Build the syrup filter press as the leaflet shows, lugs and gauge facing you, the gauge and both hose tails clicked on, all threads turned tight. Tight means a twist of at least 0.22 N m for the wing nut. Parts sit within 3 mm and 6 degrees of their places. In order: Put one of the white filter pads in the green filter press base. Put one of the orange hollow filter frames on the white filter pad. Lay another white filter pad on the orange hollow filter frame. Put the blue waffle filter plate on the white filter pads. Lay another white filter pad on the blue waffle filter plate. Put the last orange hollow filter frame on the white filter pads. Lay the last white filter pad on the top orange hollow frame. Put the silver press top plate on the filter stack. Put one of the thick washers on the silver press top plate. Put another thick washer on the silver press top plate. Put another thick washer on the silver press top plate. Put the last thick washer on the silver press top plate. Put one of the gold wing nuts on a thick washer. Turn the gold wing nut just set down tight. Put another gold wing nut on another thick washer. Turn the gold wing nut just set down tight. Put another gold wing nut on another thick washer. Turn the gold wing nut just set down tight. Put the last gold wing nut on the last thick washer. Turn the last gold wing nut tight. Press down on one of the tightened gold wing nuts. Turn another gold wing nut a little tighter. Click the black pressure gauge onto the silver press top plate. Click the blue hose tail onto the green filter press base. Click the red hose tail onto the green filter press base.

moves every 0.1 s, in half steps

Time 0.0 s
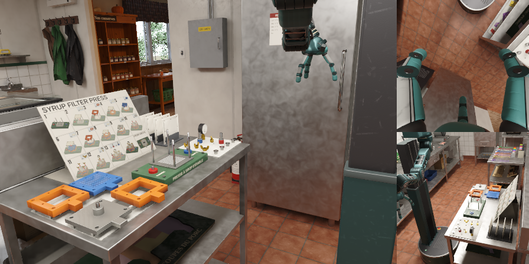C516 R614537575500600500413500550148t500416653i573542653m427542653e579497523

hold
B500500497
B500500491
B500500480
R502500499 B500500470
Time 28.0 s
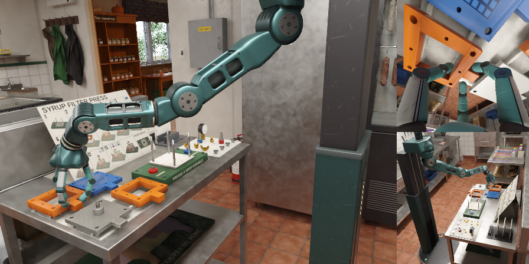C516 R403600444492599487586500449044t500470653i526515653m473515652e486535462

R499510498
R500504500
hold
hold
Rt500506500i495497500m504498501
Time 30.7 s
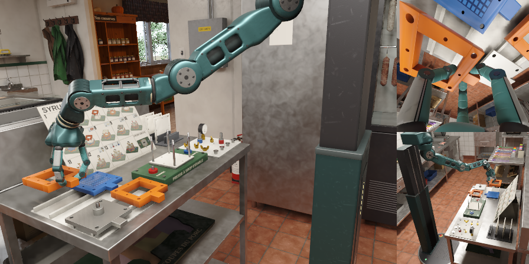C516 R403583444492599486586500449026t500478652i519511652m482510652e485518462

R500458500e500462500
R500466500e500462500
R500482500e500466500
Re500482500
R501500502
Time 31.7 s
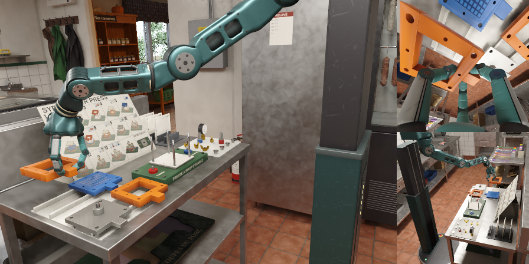C516 R403576445492599486586500449026t500478652i519511652m482511652e486511462

R542490544502500496500i464477471
R561484560504500495500i464477471
R578482575504502495500i464477471
R590476584i464477471
R596476586500500500500i464477471
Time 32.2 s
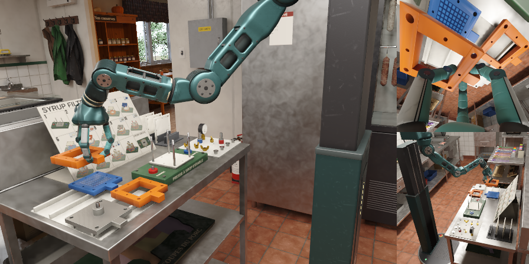C516 R420573461495599489585498448026t500478652i519511652m482511652e501530471

R599476590501498502500i464477471
R599476590i464477471
R598476588501500502500i464477471
R598478588i464477471
R599478590i464477471
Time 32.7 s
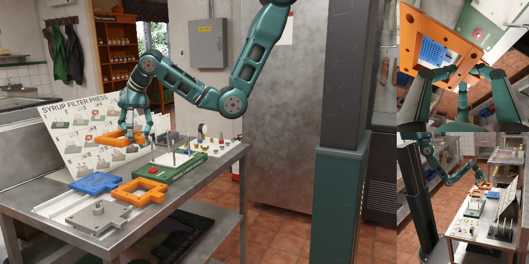C516 R446567484493599489585500448026t500478652i519511652m482511652e522543482

R598482588501500502500i464477471
R598488588502500503500i464477471
R596500582i464477471
R592516573i464477471
R575524555502498499500i464477471
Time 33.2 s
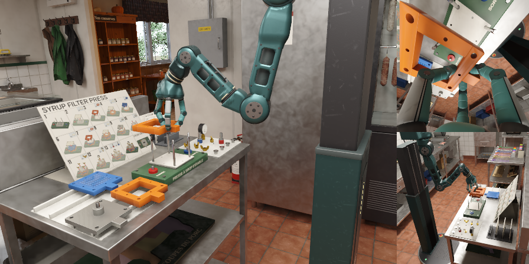C516 R471566505491599489585502448026t500478652i518511652m482511652e541549487

R552524537i464476471
R530516518i464476471
R512508506i464476471
Ri464476471
Ri464476471
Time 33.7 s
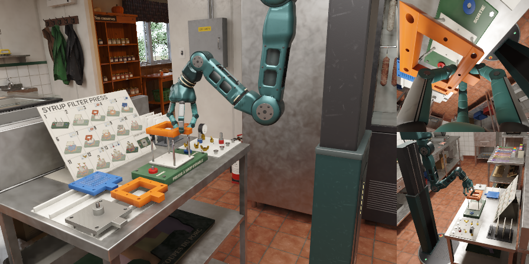C516 R479569511492599490586502449026t500478652i518511652m482511652e549550485

Ri464476471
Ri464476471
R500502500500500500500i465476471
R500506500i465476471
R500510500i465476471
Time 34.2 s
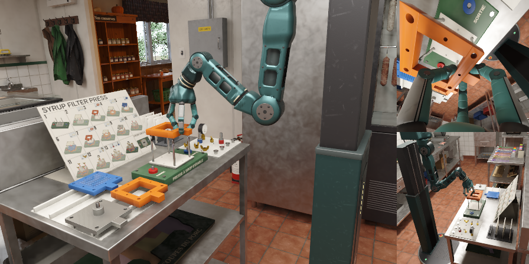C516 R479570511492599490586501449026t500478652i518511652m482511652e549550485

R500516500i465476471
R502522499i465476471
R502532499i465476471
R500540500i465476471
R501550502i465476471
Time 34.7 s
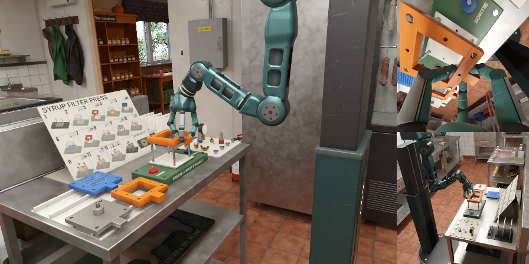C516 R479579511493599490586501449026t500478652i518511652m482511652e553550484

R500556500500500500500i465476471
R502556499t501532481i465476471
R502554499t501532481i465476471
R501546502i465476471
R500538500i465476471
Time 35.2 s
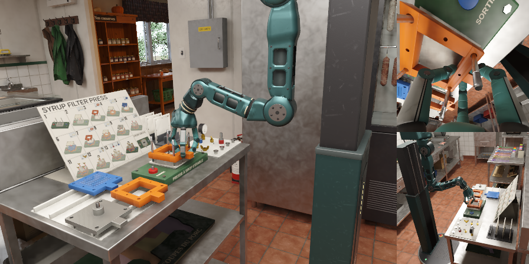C516 R479593511493599489586501449026t500478652i518511652m482511652e557550482

R500524500i465476471
R500514500i465475471
Ri465475471
Ri465475471
Ri465475471m535479473
Ri465475471m535479474
Ri465475471m535480474
R500500500t500517492i480486488m519489489
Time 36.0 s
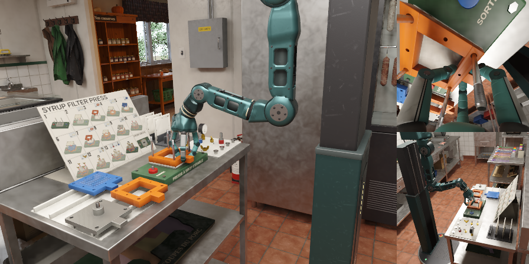C516 R479596511493599490586501449026t500478652i518511652m482511652e558550481

R500502500t500499500i499500500m501500500
Ri501500500m499500500
Rt500499500i501501500m499501500
Rt500499500i501501500m499501500
Rt500498500i502501500m498501500
Rt500494500i506504500m494503500
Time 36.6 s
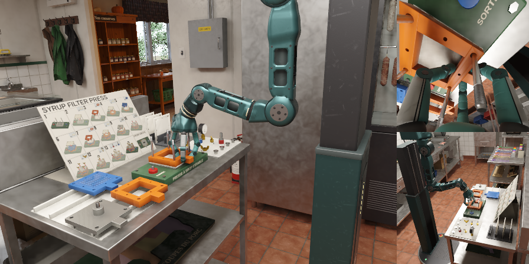C516 R479596511492599490586501449034t500474653i522512653m479512653e558550481

Rt500494499i507504499m493504499
Rt500496500i505503500m495503500
Rt500500499i501500500m499501500
R500488500t500496500i504502500m496502500
R500472500t500490500i508505500m492505500
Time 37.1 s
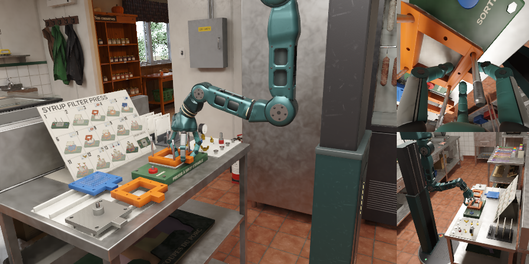C516 R479594511492599490586501449048t500468652i528516652m472516652e558550481

R500444500t500485500i513508500m487508500
R500416500t500483500i515509500m484509500
R498404504496504501500t500482500i516509500m484510500
R497404509488512501500t500482500i517510500m483510500
R493418522475526503500t500482500i517510500m484510500
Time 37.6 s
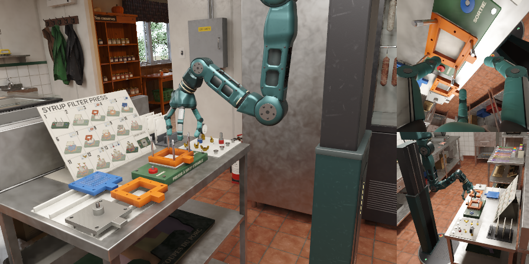C516 R479572512490598485583500444101t500441653i551529653m449529653e551550485

R488436535463540506500t500482500i517510500m484509500
R486454551451552507500t500482500i516509500m484509500
R486464561444556507500t500483500i515508500m485509500
R485472566439556506500
R486480571437554504500
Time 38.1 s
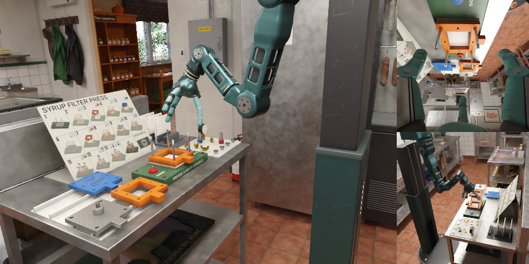C516 R474561525469581450550469419148t500416653i573542653m427542653e539547498

R487488572437554504500
R485494573436552506500
R485498573436552506500
R484500575436552506500
R484502575436552506500
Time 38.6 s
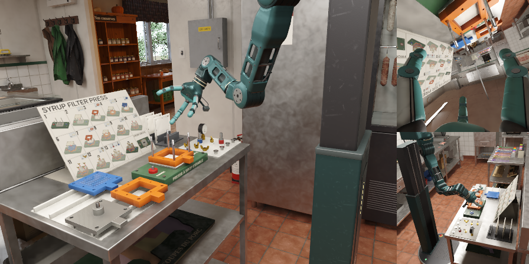C516 R470559544437542435516425436148t500415653i573542653m427542653e538542514

R482502573436552506500
R484500572436552506500
R484500572437552504500
R483500570436552503500
R483500570435552504500
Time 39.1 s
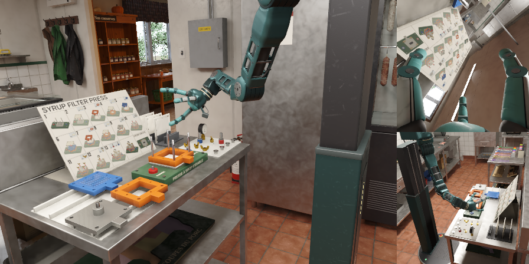C516 R464558564409504459501401487148t500415653i573542653m427542653e540538523

R483500570433552505500
R483500570433552505500
R482502569435550504500
R481502571433550505500
R480500572434550507500
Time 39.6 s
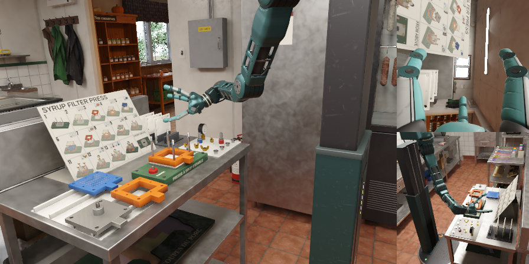C516 R459557585401488507514411544148t500415653i573542653m427542653e540537527

R480500572434550507500
R480500570434546507500
R481500564438544509500
R485500549450536508500
R491500533465524505500
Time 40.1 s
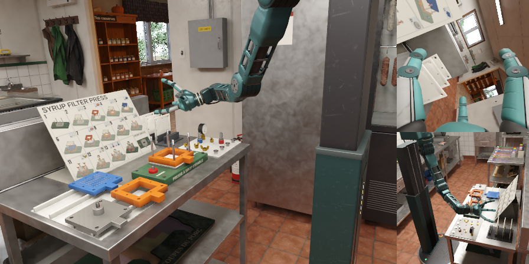C516 R455558602412497548542445573148t500415653i573542653m427542653e537536527

R495498518481512504500
hold
hold
Ri498499500
Ri492495502
Ri474485506
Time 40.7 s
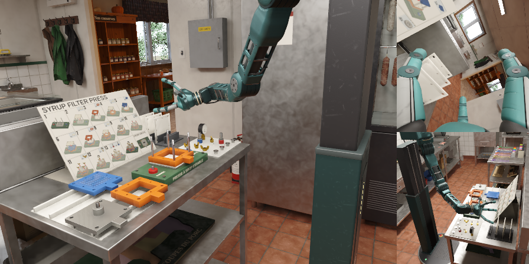C516 R455557603414498551545450574148t500415653i570541654m427542653e537535527

Ri471483506
Ri471483503
Ri480488499
Ri486492497
Ri490494496
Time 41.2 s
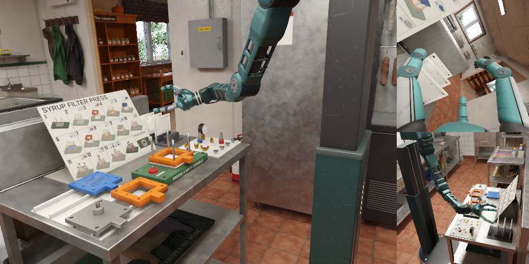C516 R455557603414498551545450574123t500415653i534520657m427542653e537535527

Ri491495496
Ri494496497
Ri496498498
hold
R500502500
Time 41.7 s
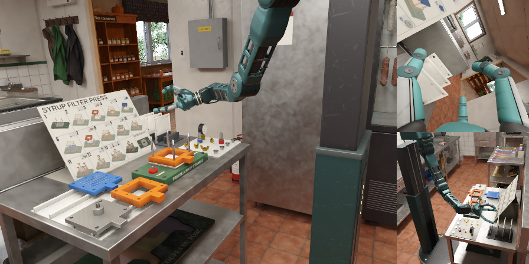C516 R455557603414498551545450574116t500415653i525515653m427542653e537535527

R500510500e501510497
R500524500e501526497
R500540500e501540497
R500552500e500544500
R500556500e498544501
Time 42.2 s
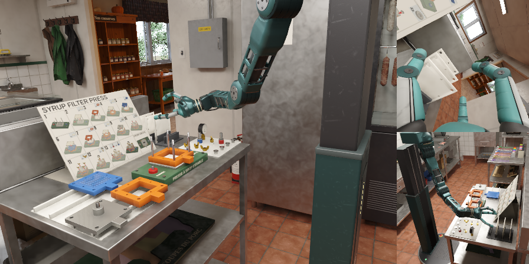C516 R455567603414498551545450574116t500415653i525515653m427542653e537542528

R500552500e498544501
R500544500e499544498
R500540500e501544497
R500530500e501546494
R500516500
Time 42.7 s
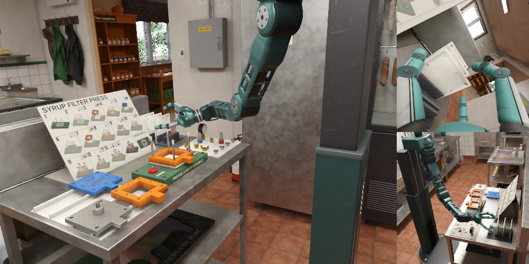C516 R455578603414498551545450574116t500415653i525515653m427542653e537554527

hold
hold
hold
hold
R495502503499502498500
R489506505
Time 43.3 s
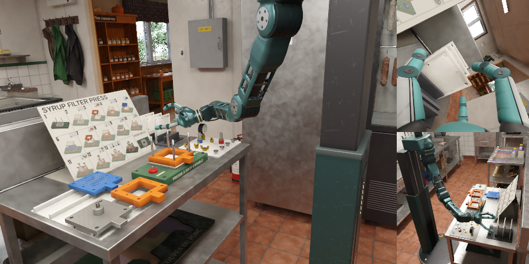C516 R455578604414499551545450574116t500415653i525515653m427542653e536555528

R482512510
R479516512
R481516511
R486516507
R493512505
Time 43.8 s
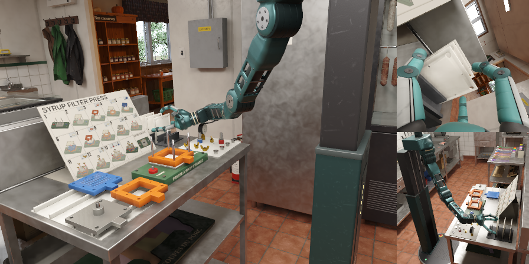C516 R450581606414499551545450574116t500415653i525515653m427542653e533550533

R498508501
hold
hold
hold
Rt500510500i494497500m505497500
hold
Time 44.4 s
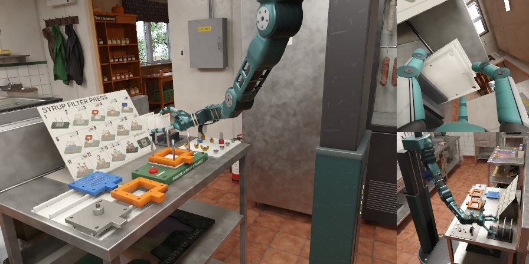C516 R450582606414499551545450574113t500418653i524514653m428542653e532549534

Rt500510499
R500500500t500509499i494497499m503498499
Rt500503500i494497500m499501500
Rt500504500i498499499m501499500
Rt500514501i491495495m512493503
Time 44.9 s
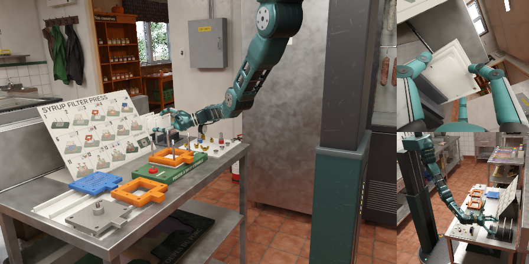C516 R450582606414499551545450574101t500426652i518510654m429541652e532549534

Rt500522501i484491491m523487505
Rt500527500i478488487m531482504
Ri479489488
Ri481490488
Ri481490489m529483505
Ri481490489
Ri481491490
Ri481491490
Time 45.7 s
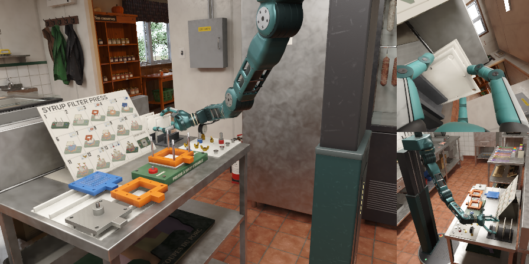C516 R450582606414499552545450574096t500430652i515509651m430540652e532549534

R500500500i481491490
R500488500i481492490e500486500
R500470500i481492490e500466500
R501452502i485494492e502456499
R503442501i490498495m529482505e503462493
